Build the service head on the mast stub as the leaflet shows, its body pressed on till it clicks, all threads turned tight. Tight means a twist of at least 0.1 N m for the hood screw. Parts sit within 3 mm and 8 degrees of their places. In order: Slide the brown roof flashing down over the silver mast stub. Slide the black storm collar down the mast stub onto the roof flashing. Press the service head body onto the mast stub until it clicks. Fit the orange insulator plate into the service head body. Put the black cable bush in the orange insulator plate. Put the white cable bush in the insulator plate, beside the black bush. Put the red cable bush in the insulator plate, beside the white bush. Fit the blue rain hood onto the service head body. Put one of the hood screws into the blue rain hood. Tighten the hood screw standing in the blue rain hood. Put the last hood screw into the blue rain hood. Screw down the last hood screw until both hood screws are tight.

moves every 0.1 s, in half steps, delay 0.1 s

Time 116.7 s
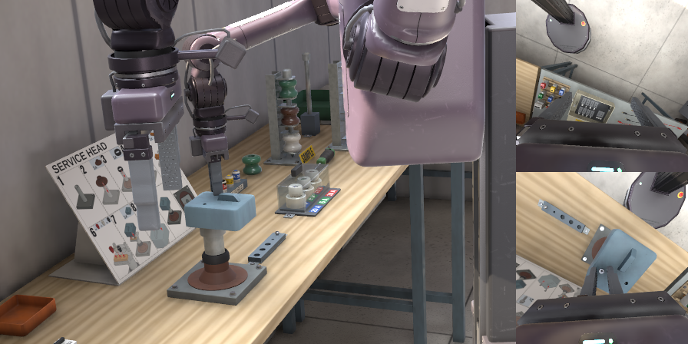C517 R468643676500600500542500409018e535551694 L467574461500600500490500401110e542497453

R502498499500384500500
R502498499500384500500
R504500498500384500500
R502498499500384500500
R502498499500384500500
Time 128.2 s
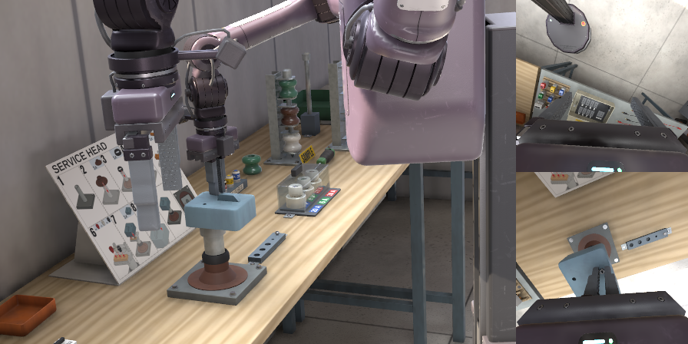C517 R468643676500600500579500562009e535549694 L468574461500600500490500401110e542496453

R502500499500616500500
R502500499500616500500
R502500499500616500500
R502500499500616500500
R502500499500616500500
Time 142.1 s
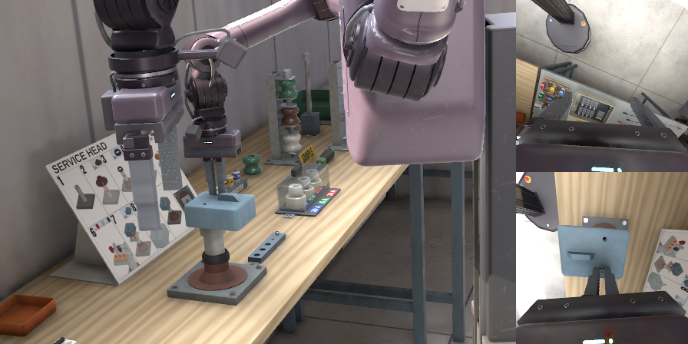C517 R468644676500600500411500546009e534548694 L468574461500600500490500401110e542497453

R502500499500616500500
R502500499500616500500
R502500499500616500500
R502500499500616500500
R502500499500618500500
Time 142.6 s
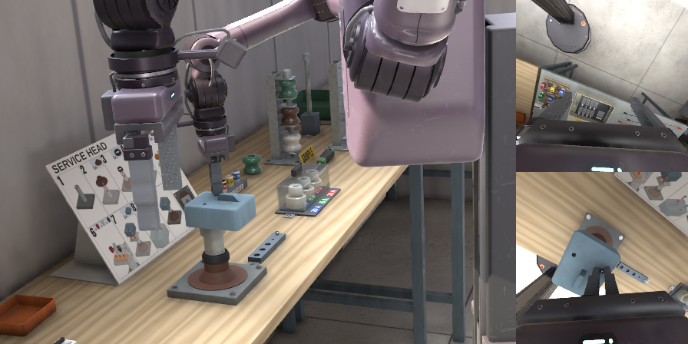C517 R468644676500600500501500600009e534549694 L468574461500600500490500401110e542497453

R502500499500616500500e496500500
R502498499502616499500
R502498499502616499500
R502498499500616500500
R502498499500616500500
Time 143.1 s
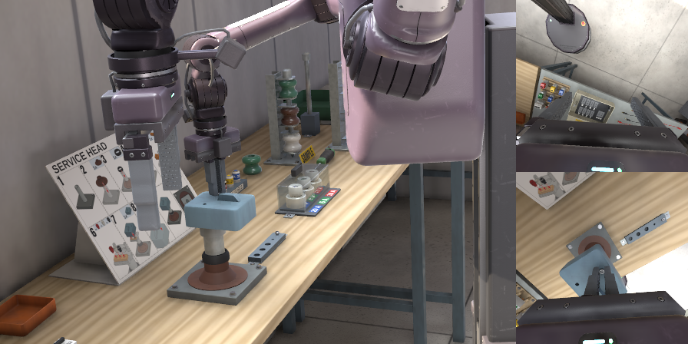C517 R468644676500600500585500553009e534549694 L467574461500600500490500401110e542497452

R502498499500616500500
R502498499500616500500e494498501
R502498499502618499500
R502498499502616499500
R502498499500616500500
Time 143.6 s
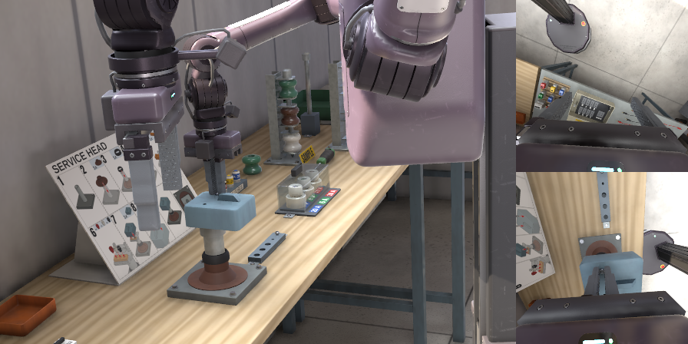C517 R468644676500600500585500448009e534550694 L468574461500600500490500401110e542497453

R502498499500616500500
R502498499500616500500
R502498499501616502500e494498501
R502498499501618502500
R502498499500618500500
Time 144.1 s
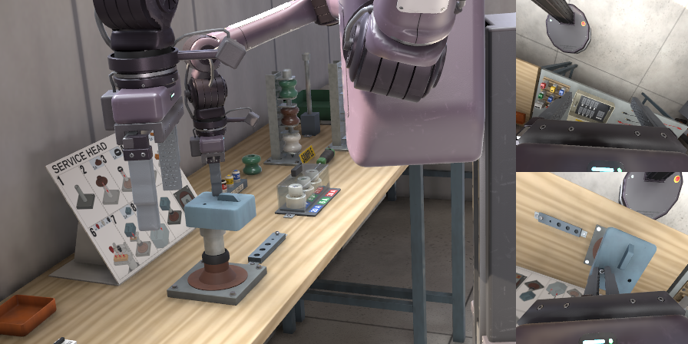C517 R467644676500600500481500402009e535551694 L467574461500600500490500401110e542497453

R504498498500618500500
R504498498500618500500
R502498499500592500500
R502498499500544500500
hold
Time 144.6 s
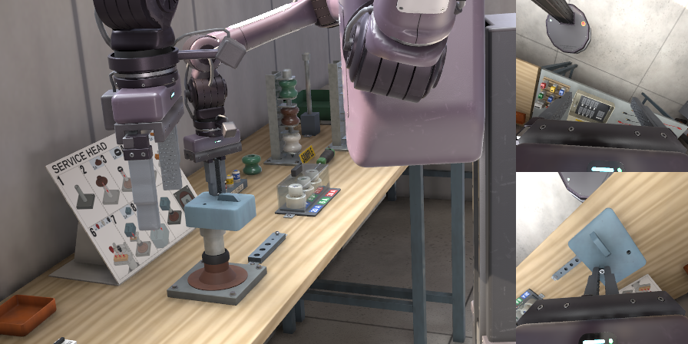C517 R468644676500600500414500449009e535552694 L468574461500600500490500401110e542497453

hold
R502498499500500500517
hold
hold
hold
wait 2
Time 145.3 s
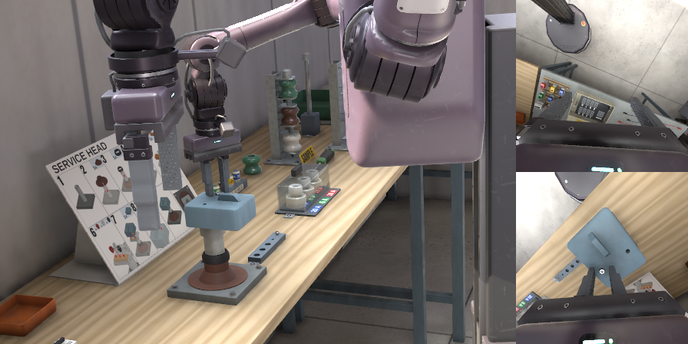C517 R468644676500600500413500450025e535552694 L467574461500600500490500401110e542497453

R502494499
R503466501500496500500
R508442507500484500500
R526454537500456500500
R545484567500428500500
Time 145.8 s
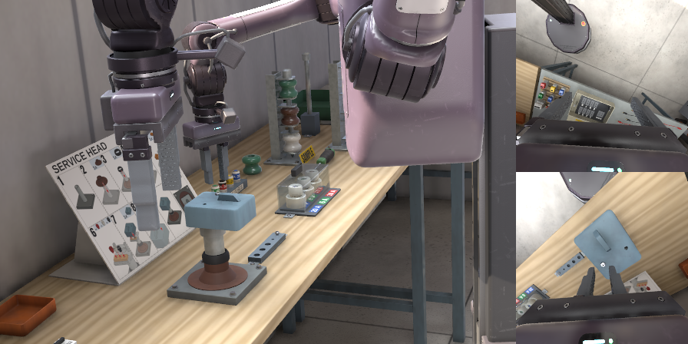C517 R470635679500600500423500436025e539550694 L467574461500600500490500401110e542497453

R552520584500416500500
R551546586500412500500
R550564583500410500500
R547572577500410500500
R546574576500410500500
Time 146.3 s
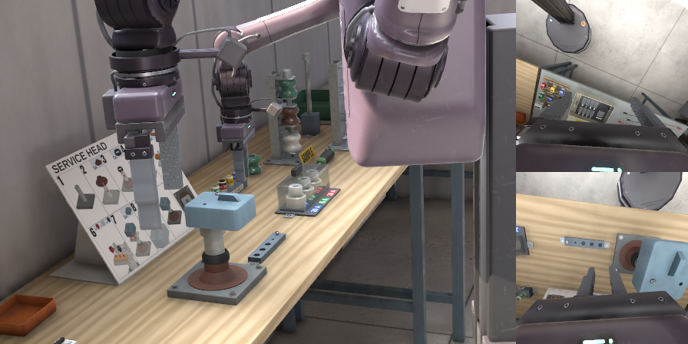C517 R483648702500600500495500400025e550550695 L468574461500600500490500401110e542497453

R546572576501410502500
R548572575501410502500
R547574573501410502500
R540576563501414502500e467516500
R530576550500420500500e454520495
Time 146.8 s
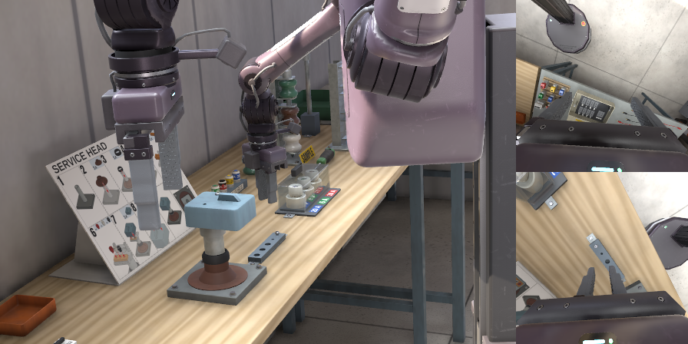C517 R495670722500600499571499429025e547553695 L468574461500600500490500401110e542497453

R514568526503434501500
R505556506503454501500
R504532498500476500500
hold
hold
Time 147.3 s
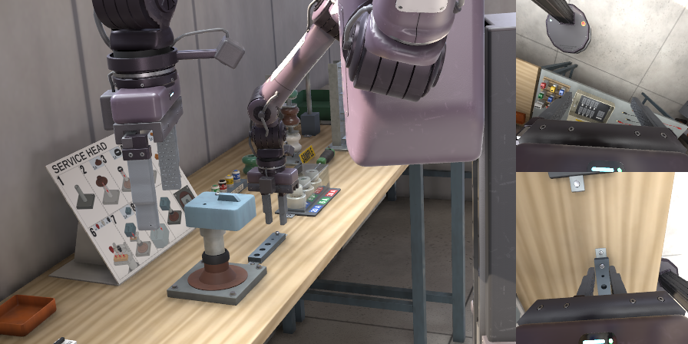C517 R497682726500600499592500460025e539558694 L467574461500600500490500401110e542497453

R503496496
R501500497
R499512498
R501526497
R501528497
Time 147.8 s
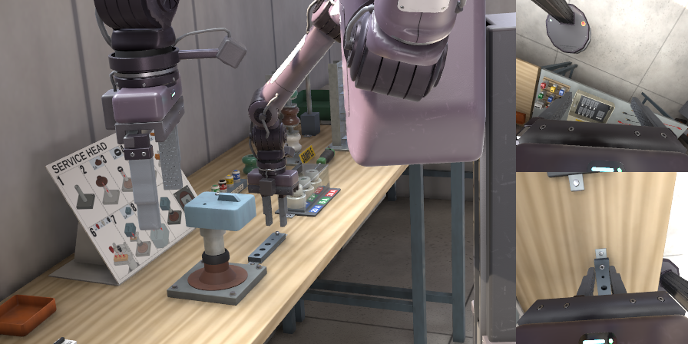C517 R497685726500600499592500460025e537560693 L468574461500600500490500401110e542497453

R502520499
R501510497503500501500
hold
hold
hold
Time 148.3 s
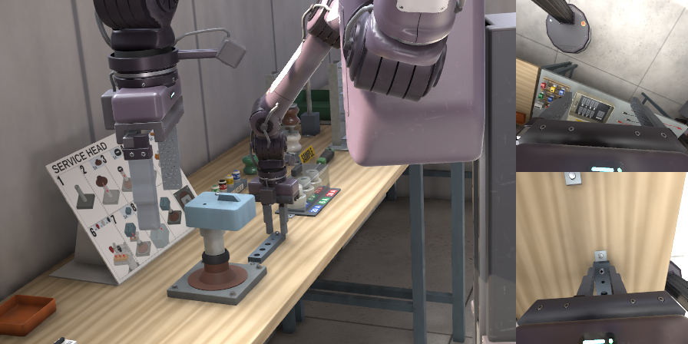C517 R497688726500600500591500460025e535561693 L468574461500600500490500401110e542497453

R502498499500500500474
hold
hold
hold
hold
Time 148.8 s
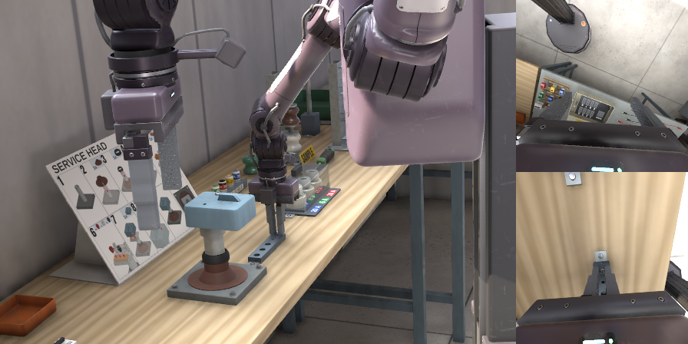C517 R497688726500600500591500460010e535561693 L467574461500600500490500401110e542497453

hold
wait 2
R502464499
R501426497500494500500
R496402486500468500500
R488394470500440500500
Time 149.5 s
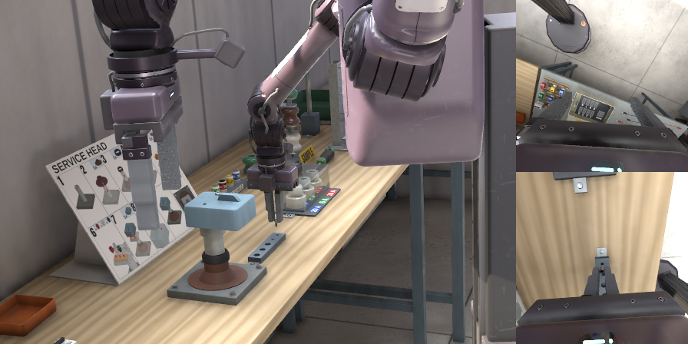C517 R497675725500600501595500469009e544554695 L467574462500600500490500401110e542497453

R474398448498424501500
R462410427497418499500
R454418416499418498500
R452424412500418500500
R453426409500418500500
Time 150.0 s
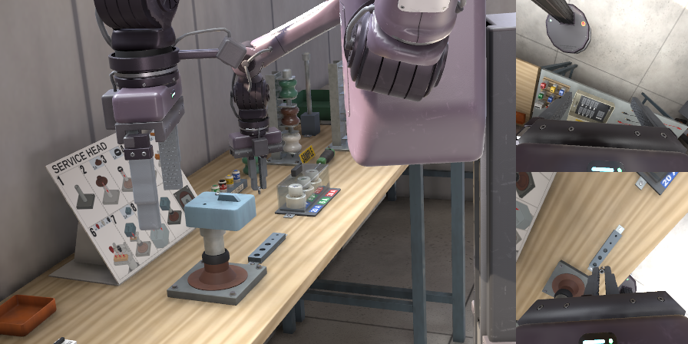C517 R486651706499600500590501543009e552549695 L467574461500600500490500401110e542497453

R454426411499420498500
R454426411499420498500
R453430409500420500500
R448446403500420500500e439492497
R446464399500418500500e423488492 Le496496500
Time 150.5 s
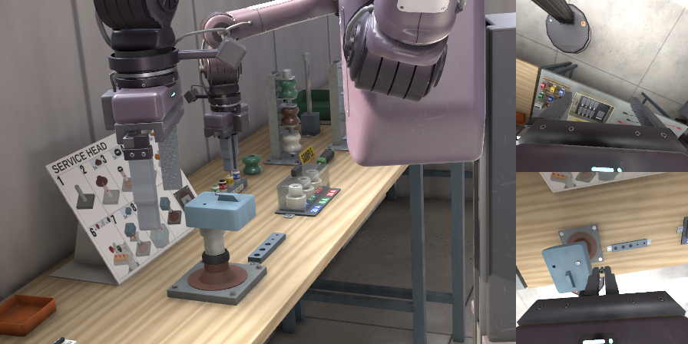C517 R472632681500600500534500594009e543548695 L468574461500600500490500401110e542497452

R446484397500420500500
R450504406498426501500e416492482 Le497500504
R469530439497448499500e439496482
R488542475500472500500e468500493
R502530495498488501500
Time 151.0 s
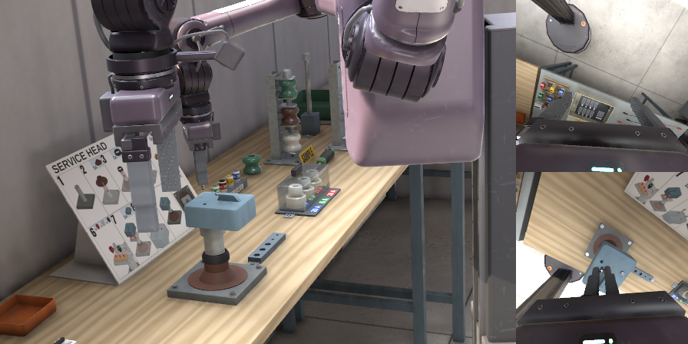C517 R461634662501600500480500598009e526546692 L467574461501600500490500401110e542497453

hold
R504500503
hold
hold
hold
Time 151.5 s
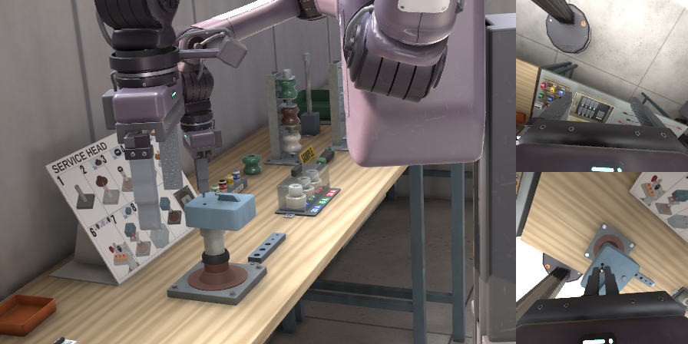C517 R462637662500600499476501597009e525547691 L468574461500600500490500401110e542497453

R503506501503500501500
R504512500
R504512500
R503510501
R503508501
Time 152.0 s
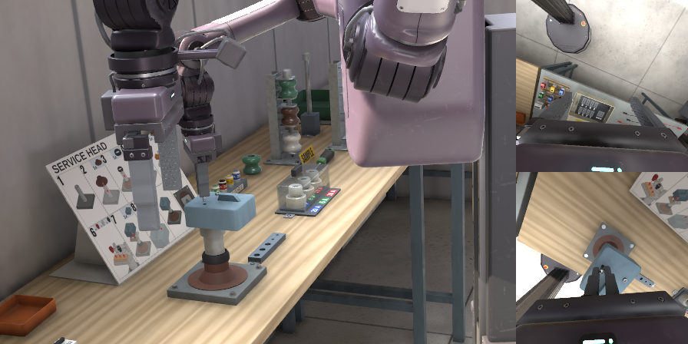C517 R462640662500600500476500597009e525547691 L468574461500600500490500401110e542497453

R502508499
R502506499
R503506501
R503508501
R503510501
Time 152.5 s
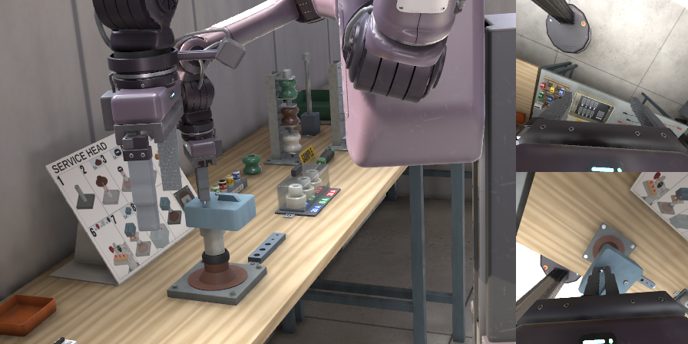C517 R462642662500600500476500597009e525548691 L467574461500600500490500401110e542497453

hold
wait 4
R503500501
hold
hold
R503500501500548500500
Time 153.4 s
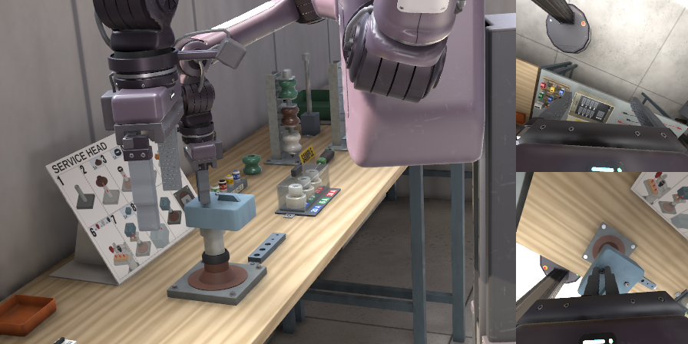C517 R462643662500600500476500597009e524548691 L467574461500600500490500401110e542497453

R502500499500594500500
R502500499500610500500
R502500499500610500500
R502500499500612500500e493498499
R502500499500612500500
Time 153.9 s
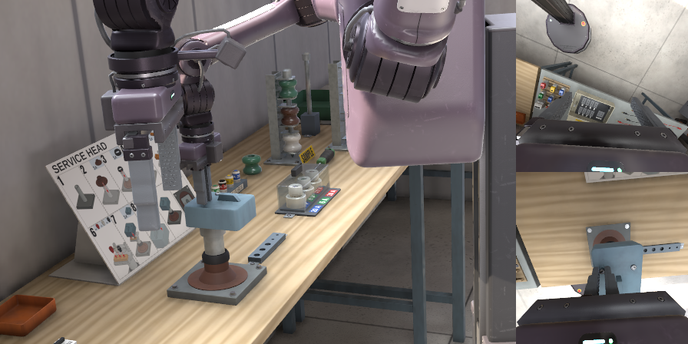C517 R462643662500600500560500580009e524550691 L468574461500600500490500401110e542497453

R502500499500612500500
R502500499500612500500
R502500499500612500500
R502500499500612500500
R502500499500612500500
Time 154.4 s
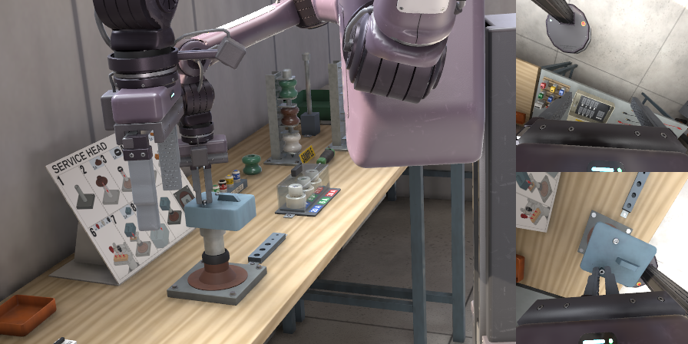C517 R462643662500600500600500497009e525551691 L467574461500600500490500401110e542497453

R500500500500612500500e492502497
R500500500500612500500
R500500500500610500500
R500500500500610500500
R500500500500612500500
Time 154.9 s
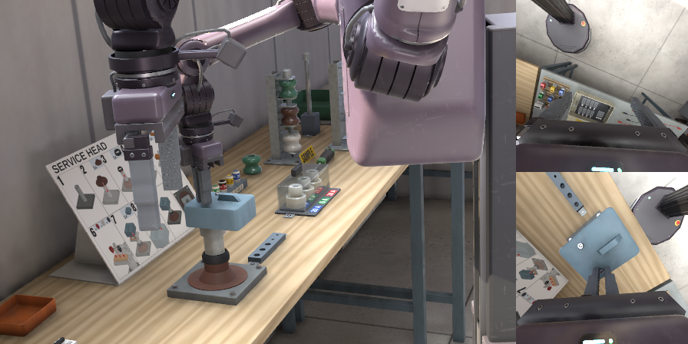C517 R461643662500600500536500407009e525553691 L468574461500600500490500401110e542497453

R500500500500612500500e497502499
R500500500500612500500
R501500502501612502500
R501500502501604502500
R501500502500564500500
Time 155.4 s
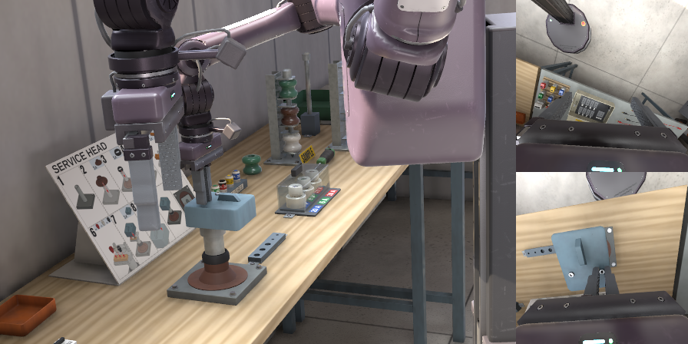C517 R461643662500600500444500417009e525554691 L468574461500600500490500401110e542497453

R500500500500522500500
hold
hold
R500500500500500500510
R500500500500500500509
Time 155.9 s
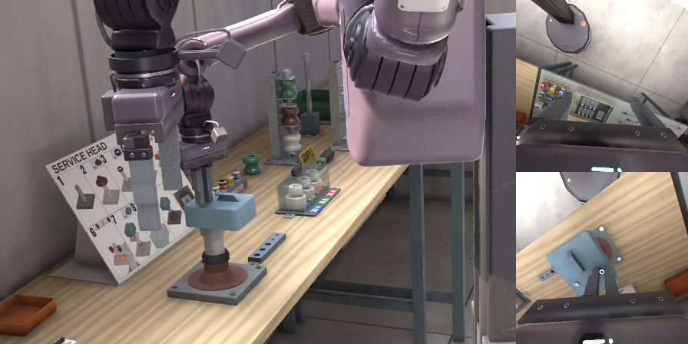C517 R461643662501600500422500437009e525554691 L468574461500600500490500401110e542497453

R500500500501498502500
hold
hold
R504498500
R504498500500492500500
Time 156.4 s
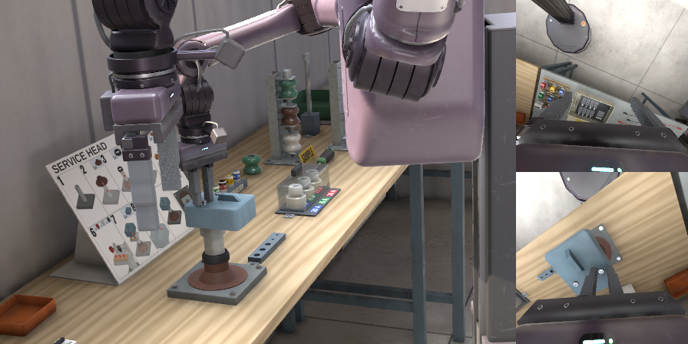C517 R461643662500600500423500436018e526554691 L467574461500600500490500401110e542497453

R504498498500450500500e493492499
R504498498500406500500
R502498499500388500500
R502498499500384500500
R502498499500384500500
